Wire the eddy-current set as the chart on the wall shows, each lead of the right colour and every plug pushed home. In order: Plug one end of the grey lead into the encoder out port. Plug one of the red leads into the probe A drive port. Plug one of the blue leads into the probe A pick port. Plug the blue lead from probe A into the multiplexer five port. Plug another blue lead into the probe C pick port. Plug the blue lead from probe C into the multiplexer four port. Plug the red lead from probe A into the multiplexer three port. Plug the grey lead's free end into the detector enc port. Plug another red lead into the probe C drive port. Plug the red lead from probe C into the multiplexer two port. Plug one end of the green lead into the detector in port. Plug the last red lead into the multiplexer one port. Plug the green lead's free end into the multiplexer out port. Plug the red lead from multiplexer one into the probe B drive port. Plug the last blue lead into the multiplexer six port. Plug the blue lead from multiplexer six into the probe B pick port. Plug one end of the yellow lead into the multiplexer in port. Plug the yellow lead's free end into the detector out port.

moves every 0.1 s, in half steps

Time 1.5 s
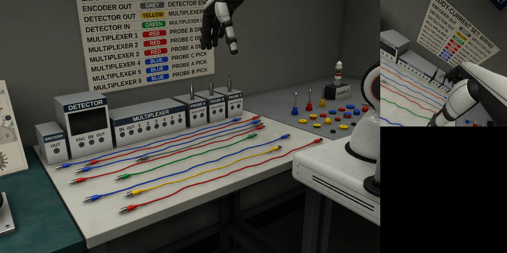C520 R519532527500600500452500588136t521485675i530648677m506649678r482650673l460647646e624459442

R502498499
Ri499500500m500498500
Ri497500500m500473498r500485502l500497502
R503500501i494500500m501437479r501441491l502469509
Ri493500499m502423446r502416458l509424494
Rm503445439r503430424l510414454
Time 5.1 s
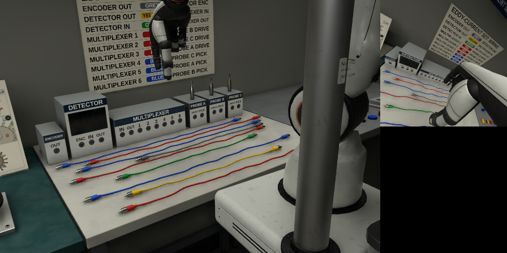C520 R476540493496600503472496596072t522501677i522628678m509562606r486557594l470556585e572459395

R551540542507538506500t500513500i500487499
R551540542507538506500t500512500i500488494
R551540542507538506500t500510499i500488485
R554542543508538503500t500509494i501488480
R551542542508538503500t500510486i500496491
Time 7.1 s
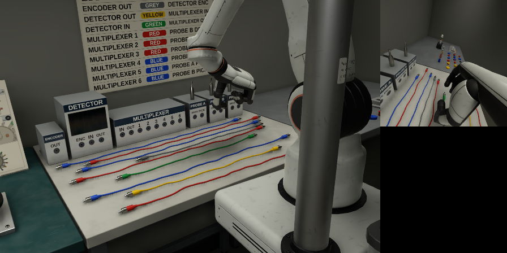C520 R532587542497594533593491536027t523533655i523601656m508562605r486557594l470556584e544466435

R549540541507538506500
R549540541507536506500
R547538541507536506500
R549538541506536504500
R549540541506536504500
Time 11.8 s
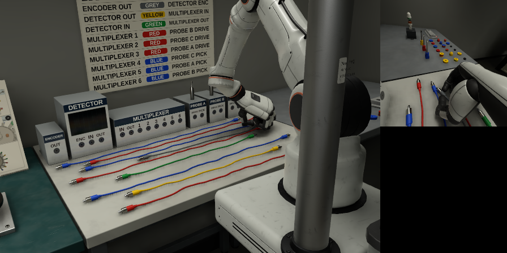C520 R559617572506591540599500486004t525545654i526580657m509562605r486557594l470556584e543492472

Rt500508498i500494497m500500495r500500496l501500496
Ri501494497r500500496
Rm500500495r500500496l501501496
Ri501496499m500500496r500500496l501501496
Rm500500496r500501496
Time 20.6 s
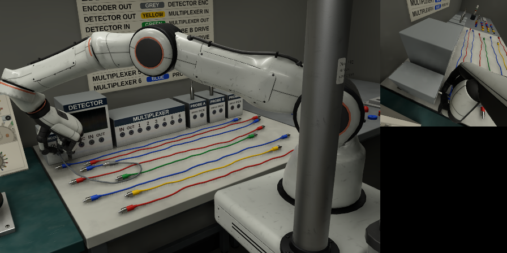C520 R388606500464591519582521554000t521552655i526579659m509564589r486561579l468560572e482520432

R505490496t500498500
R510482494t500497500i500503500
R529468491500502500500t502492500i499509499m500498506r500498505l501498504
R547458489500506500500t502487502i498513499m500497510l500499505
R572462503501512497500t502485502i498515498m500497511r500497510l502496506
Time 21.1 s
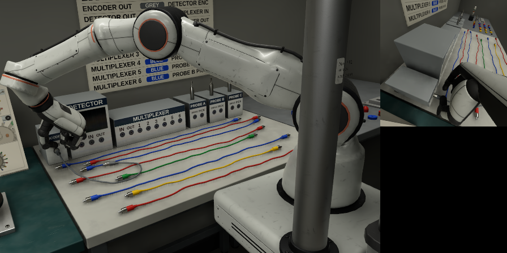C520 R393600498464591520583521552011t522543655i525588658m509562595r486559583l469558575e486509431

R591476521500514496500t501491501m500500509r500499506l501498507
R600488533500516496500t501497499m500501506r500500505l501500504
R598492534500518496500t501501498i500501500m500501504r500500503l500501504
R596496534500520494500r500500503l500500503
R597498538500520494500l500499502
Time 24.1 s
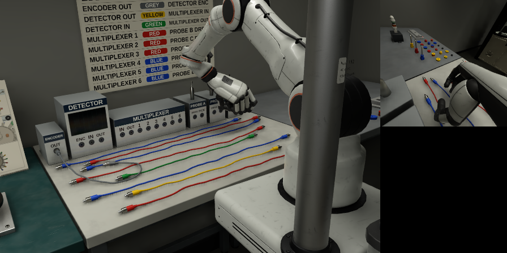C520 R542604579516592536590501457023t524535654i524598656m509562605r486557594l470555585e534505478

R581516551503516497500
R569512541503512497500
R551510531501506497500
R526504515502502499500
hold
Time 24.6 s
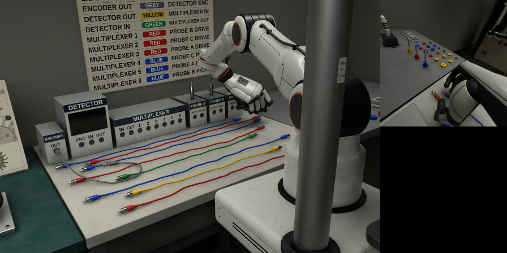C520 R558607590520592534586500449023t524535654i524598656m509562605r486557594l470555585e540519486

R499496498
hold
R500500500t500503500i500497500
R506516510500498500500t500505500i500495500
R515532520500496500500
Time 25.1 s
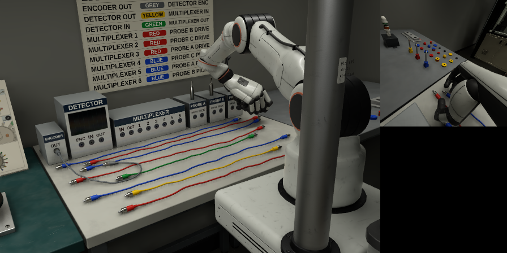C520 R559608591520592535586500450020t524538655i524595656m509562605r486557594l470555585e540520486

R514540518502496499500t500503500i500495500
R506534509502496499500i500495500
R501524502t500502500i500495500
R500516500t500502500i500495500
R499506498t500503500i500495500
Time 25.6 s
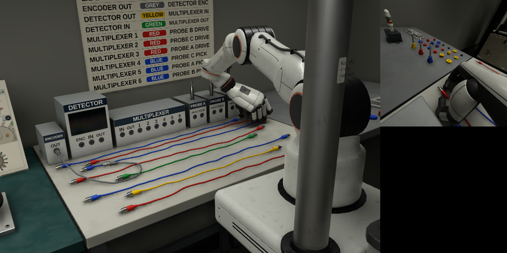C520 R561617594520591535588499452013t524542655i525589657m509562605r486557594l470555585e541527488

Rt500503500i500495500
Rt500503500i501495500
Rt500504500i501495500
Ri501495500
Rt499504500i500495500
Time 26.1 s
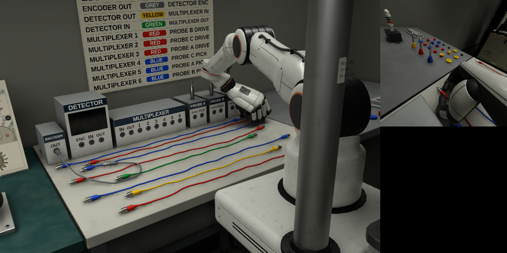C520 R560617594520591536588500452004t525547654i526581657m509562605r486557594l470555585e541527488

Rt500499500i500499500
Rt500501500i500499499r500500499l500500499
Rt500503499i500497498m500500496r500501496l501501497
Rt500505498i500495497r500500496l501501496
Ri501496498m500500495r500500496l501501496
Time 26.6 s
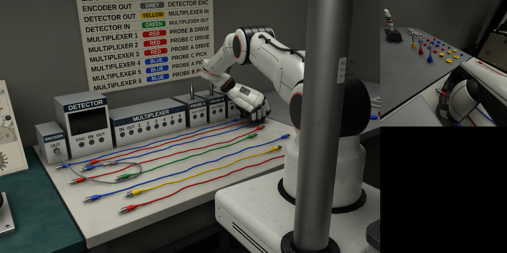C520 R560617594520591535588500452001t525548654i526579656m509562603r486558591l470556582e541527488

Rt500505498i501495498m500500495r500500496l501501496
Rt500504499i500496499r500501496
Rt500502500i500498500m500500496r500501496l500501497
Rm500500496r500501496l500501497
Rm500500496l500501497
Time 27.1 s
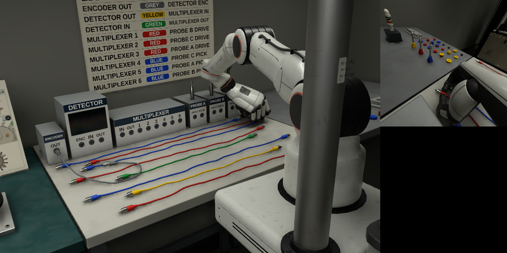C520 R560617594520591535588500452000t524549654i526578656m509562595r486558584l470558576e541527488

Rt501503500i501497499m500501496r499501497
R502496499t501505499i501496498r499502498l500501498
R507474501500496500500t501507498i501493497m500501498r499502498
R517448506500492500500i501494497m500501498r500502498
R542428518501484502500t501505498i501495498l500500499
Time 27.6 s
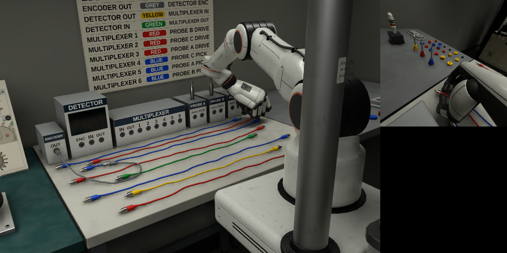C520 R562612595519591536589500454000t525550654i526577656m509564591r485560581l469559573e542522487

R565428528501478502500t501506497i501495497r500501498
R583432533500476500500t501507497i501494496m500500499
R582440527500474500500i501493496
R568448503502472499500t501509496i501491496
R543462472502474499500
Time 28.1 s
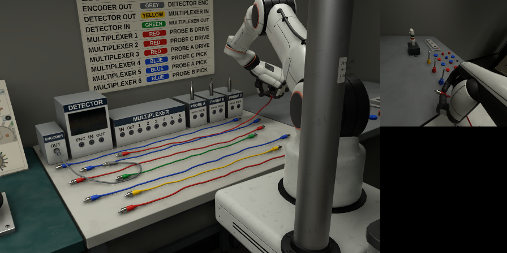C520 R580597602510592539597500474000t525550654i526577656m509564589r486561580l469559573e553505482

R487482447502474499500
R437500435500474500500
R410508433499474498500
R410508437499474498500
R409510442500474500500
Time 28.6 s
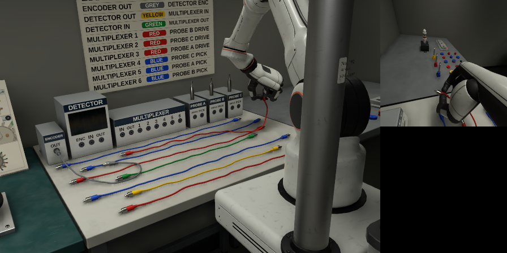C520 R566595586499591541600499503000t524550654i526577657m509564589r486561580l469559573e550485467

R410510444499474503500
R410512444498474501500
R410512444498472501500
R408512444498472501500
R410512448499474503500
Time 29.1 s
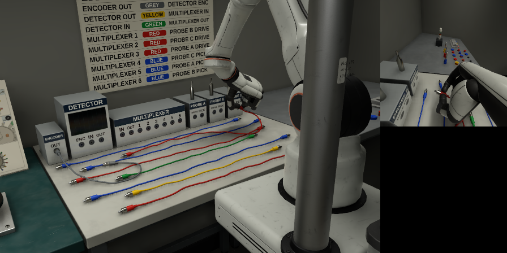C520 R540599571489591540596499528000t524550654i526577657m509564589r486561580l469559573e543477456

R406512450499472503500
R409514451498472501500
R407516456498474501500
R410520465499474503500
R432524491499480503500
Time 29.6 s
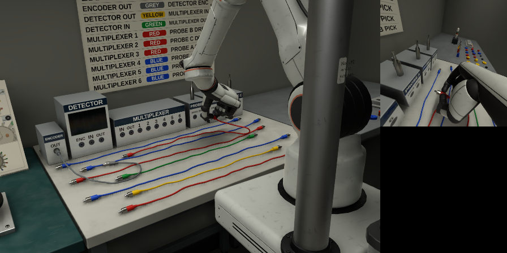C520 R514603558480591535586499551000t524550654i526577657m509564589r486561579l469559573e537475450

R456524514499486503500
R479514517
hold
hold
Rt501506497i501494497l501500499
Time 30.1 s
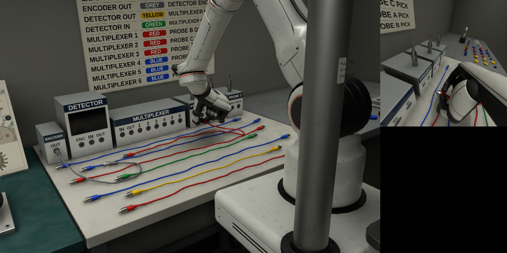C520 R507607560477591533582500557000t524550654i526577657m509564589r486561579l469559573e534478452

Rt501504498i501497498
Rl501500500
R504500500m500500501r500500501
hold
hold
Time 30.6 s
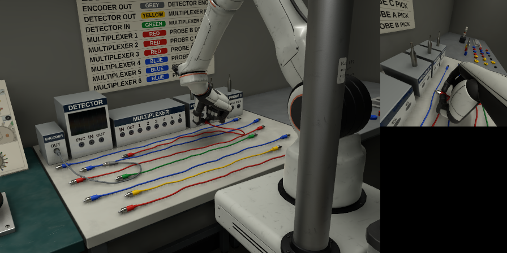C520 R507607561477591534582500557000t525550654i527577657m509564590r486561580l469559572e534478452

hold
R489496520497512497500
R476496538494524496500
R473498539494518496500t501505498i500495498
R480500530t501506498r500500499
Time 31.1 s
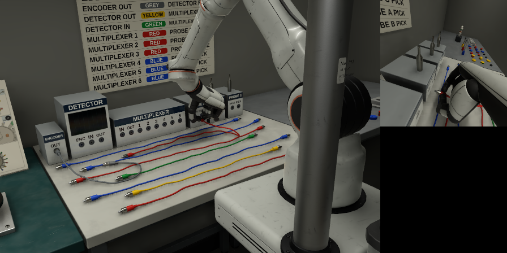C520 R504607567483593533588500547000t525550654i526577657m509564590r486561580l469559572e529484457

R490498519t501507497i501494497
R492498512t501506498m500500499
R495496509t501505498i501495498r499501499
R496496506t501504498i500496498r499501500
Rt502505498i501496498
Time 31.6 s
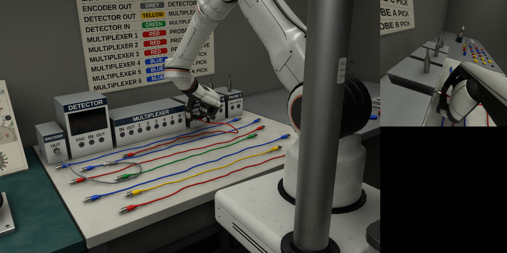C520 R502607570483593532588500547000t524550654i526577657m509564589r485561579l469559572e528486460

Rt502506497i501495497
Rt502507497i501494497
Rt502508497i501493496
Ri501492496r500500499
Rt502511495i502490494m500500501
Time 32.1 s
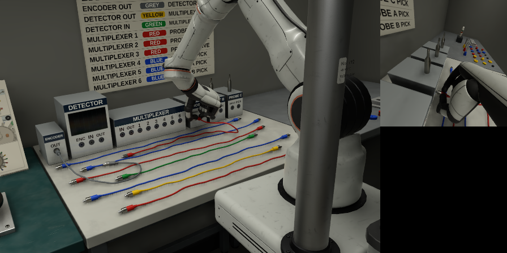C520 R501607570483593533588500547000t524550654i526577657m509564589r485561580l469559572e528486459

R499498503t503517492i503484491r500499500
R497496503t504518491i504483490r499500500
R494496507t503519491i502482489
R491496506t504518491i501481488m500500499r500501499
hold
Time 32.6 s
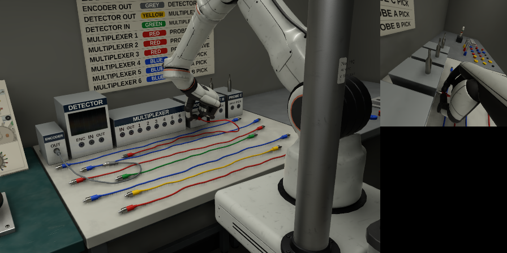C520 R501607571483593533589500546000t523552654i527578657m509564590r485561580l469559572e528487460

hold
hold
hold
hold
R496496506
R492496507
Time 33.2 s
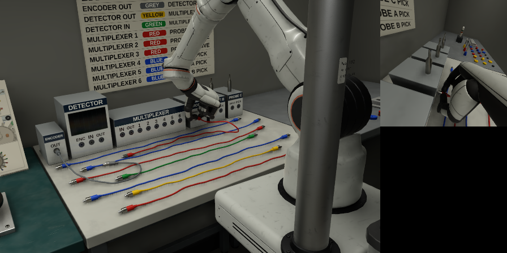C520 R501607571483593533589500546000t523552654i527578657m510564589r486561579l469559572e528487460

R491496510
R490496513
R490494513
R489494511
R492494507
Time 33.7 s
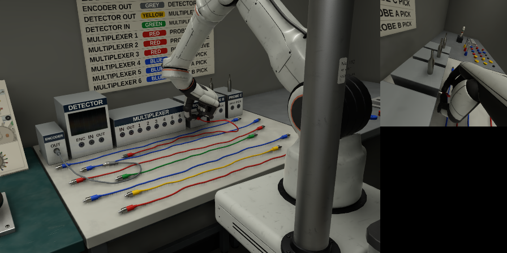C520 R500607572483593532589500546000t523552654i526577657m510564589r486561579l469559572e527488461

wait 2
R493494505t503509496i501490495
R494494502t500500501i500499500l500500501
R496494502t500499500i500501500l500500501
R497494499t500498500i500502500l501500500
R502492495t500497499i500502499l501500500
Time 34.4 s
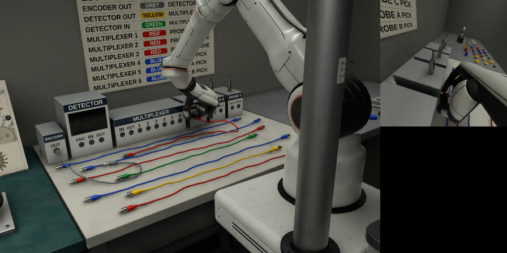C520 R499606573483593533588500547000t522550654i526580658m510564589r486561579l469559573e527488461

R505484491500502500500t500496500i500502499
R515468483500508500500t501492500i499510499m500499506r500498505l501498503
R526456474500516500500t501487502i499514499m500499508l501496505
R544462476502526499500t501490500i499513499m499499508r500497510l501498507
R557478481502534499500t501495500i499506500m499500509r500499506l501499505
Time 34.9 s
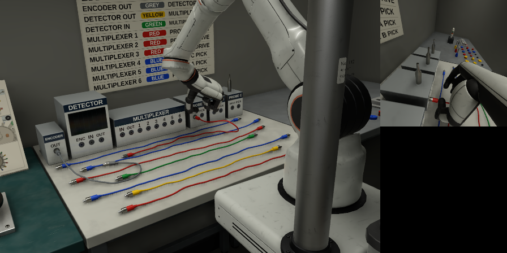C520 R507598568488592536594499533020t523537655i525595656m509563597r486558587l469556579e529483456

R563490492500538500500m500499508r500500505
R566496497500538500500m500499506r500500503l500500502
R566500503500538500500r500500503l500500502
R567500510502538499500m500500501r500500503l500500502
R565500517501538497500r500499502l501500503
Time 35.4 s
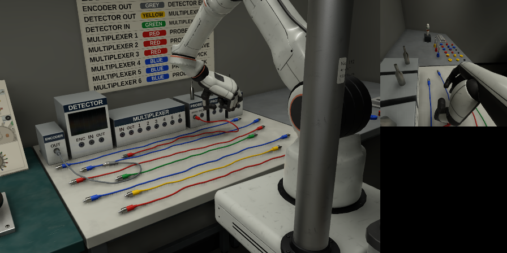C520 R525597569501592539600500498020t524537655i524595657m509561605r486558592l469556583e532485461

R562502520499538498500r500499502
R562504525500538500500m500500501
R562508525502538499500
R560514521502536499500
R559520517502536499500
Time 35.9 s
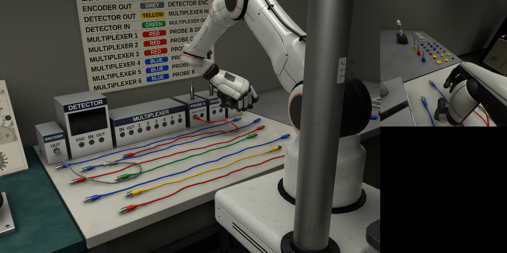C520 R542600575515592536593500462020t524537655i524595657m509561605r486557594l470556584e534496472

R558526515501536497500
R555530512501534497500
R547530509502530499500
R537522507502522499500
R523512504502510499500
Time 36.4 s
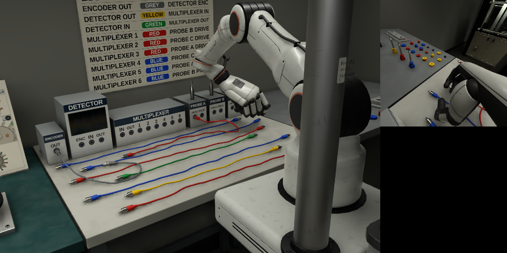C520 R555607578525592531579499439020t524537655i524595657m509561606r486557594l470556584e538512482

hold
hold
hold
hold
hold
R498496496
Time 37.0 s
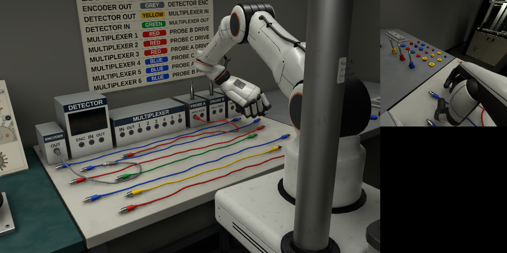C520 R556607578525591532579500439020t524537655i524595657m509561606r486557594l470556584e538512483

hold
hold
hold
R514516514500502500500t500503500i500497500
R525534529t500505500i500495500
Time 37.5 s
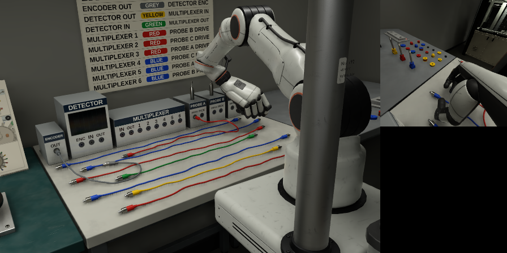C520 R557609580526591531578499438018t524539655i524594657m509561605r486557594l470556584e538514483

R523542525500502500500i500495500
R511536511t500503500i501495500
R503526501t500502500i501495500
R502516499t500502500i501495500
Rt500503500i500495500
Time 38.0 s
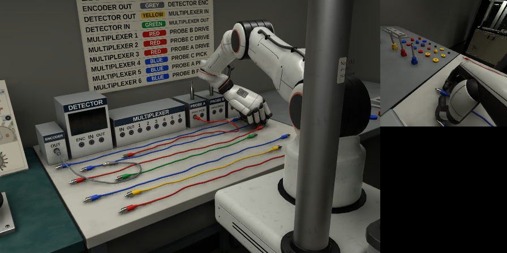C520 R559617583526591532578499438009t524544654i525586657m509561605r486557594l470556584e539523487

R501502497t500503500i500495500
Rt500503500i500495500
Rt500503500i501495500
Rt500504500i501495500
Ri501495500
